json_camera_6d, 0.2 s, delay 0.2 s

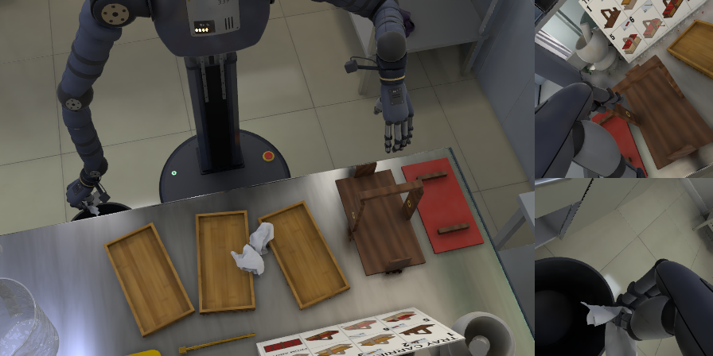R -603 94 2040, 6 38 92, -89 45 -12, 0, tips 15 41 124, 21 53 126, 4 49 125, -13 50 122, -28 86 110. L 297 -124 1551, -1 48 87, -21 -86 47, 96, tips 15 12 123, 21 -106 124, 4 -106 125, -13 -107 122, -28 -104 102. Base. Camera 2396, 1 -49 -87
{"right": {"position": [-0.603, 0.094, 2.040], "rotation": [0.457, 0.810, -0.367, -0.887, 0.445, -0.122], "gripper": 0.000, "thumb": [0.015, 0.041, 0.124], "index": [0.021, 0.053, 0.126], "middle": [0.004, 0.049, 0.125], "ring": [-0.013, 0.050, 0.122], "little": [-0.028, 0.086, 0.110]}, "left": {"position": [0.297, -0.124, 1.551], "rotation": [-0.977, 0.178, -0.115, -0.211, -0.856, 0.471], "gripper": 0.096, "thumb": [0.015, 0.012, 0.123], "index": [0.021, -0.106, 0.124], "middle": [0.004, -0.106, 0.125], "ring": [-0.013, -0.107, 0.122], "little": [-0.028, -0.104, 0.102]}, "base": [0.000, 0.000, 0.000]}

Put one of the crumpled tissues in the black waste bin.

{"right": {"position": [-0.604, 0.094, 2.039], "rotation": [0.457, 0.810, -0.367, -0.887, 0.445, -0.122], "gripper": 0.077, "thumb": [0.015, 0.000, 0.124], "index": [0.021, 0.092, 0.126], "middle": [0.004, 0.092, 0.126], "ring": [-0.013, 0.088, 0.123], "little": [-0.028, 0.094, 0.108]}, "left": {"position": [0.297, -0.124, 1.551], "rotation": [-0.977, 0.178, -0.115, -0.211, -0.856, 0.472], "gripper": 0.096, "thumb": [0.015, 0.012, 0.123], "index": [0.021, -0.106, 0.124], "middle": [0.004, -0.106, 0.125], "ring": [-0.013, -0.107, 0.122], "little": [-0.028, -0.104, 0.102]}, "base": [0.000, 0.000, 0.000]}
